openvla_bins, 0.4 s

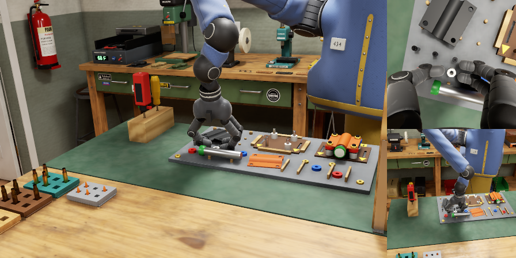R 70 52 1280, 12 81 57, 96 4 -27, 28, tips 0 -26 158, 15 25 160, -15 24 160. Camera 515, -6 -94 -34

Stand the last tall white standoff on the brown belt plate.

128 129 127 128 128 128 43 128 130 128 128 126 128 128 126 128
